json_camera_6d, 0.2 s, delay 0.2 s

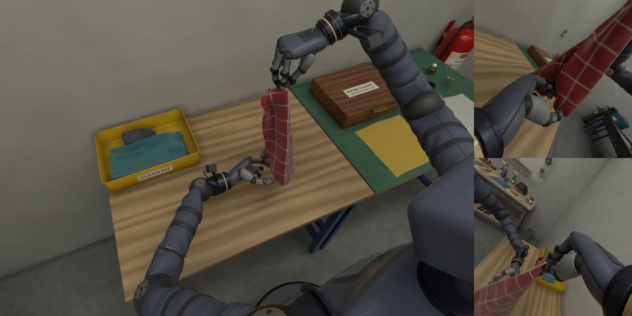R 104 -174 637, -34 65 68, -88 3 -47, 0, tips 15 32 124, 23 44 124, 5 44 124, -10 43 56, -22 42 51. L 106 49 840, 97 23 -7, -23 79 -57, 35, tips 15 -22 124, 24 -72 125, 6 -71 125, -10 -40 66, -22 -39 60. Base. Camera 875, -1 -59 -81
{"right": {"position": [0.104, -0.174, 0.637], "rotation": [0.331, 0.758, -0.562, -0.881, 0.034, -0.473], "gripper": 0.000, "thumb": [0.015, 0.032, 0.124], "index": [0.023, 0.044, 0.124], "middle": [0.005, 0.044, 0.124], "ring": [-0.010, 0.043, 0.056], "little": [-0.022, 0.042, 0.051]}, "left": {"position": [0.106, 0.049, 0.840], "rotation": [0.072, -0.567, -0.821, -0.232, 0.790, -0.567], "gripper": 0.035, "thumb": [0.015, -0.022, 0.124], "index": [0.024, -0.072, 0.125], "middle": [0.006, -0.071, 0.125], "ring": [-0.010, -0.040, 0.066], "little": [-0.022, -0.039, 0.060]}, "base": [0.000, 0.000, 0.000]}

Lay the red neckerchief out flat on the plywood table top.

{"right": {"position": [0.104, -0.174, 0.637], "rotation": [0.331, 0.758, -0.562, -0.881, 0.034, -0.472], "gripper": 0.000, "thumb": [0.016, 0.045, 0.120], "index": [0.021, 0.040, 0.122], "middle": [0.005, 0.040, 0.122], "ring": [-0.011, 0.043, 0.056], "little": [-0.021, 0.041, 0.052]}, "left": {"position": [0.108, 0.044, 0.842], "rotation": [0.072, -0.567, -0.821, -0.234, 0.791, -0.566], "gripper": 0.019, "thumb": [0.015, -0.029, 0.124], "index": [0.024, -0.063, 0.125], "middle": [0.006, -0.063, 0.125], "ring": [-0.010, -0.040, 0.067], "little": [-0.021, -0.039, 0.059]}, "base": [0.000, 0.000, 0.000]}
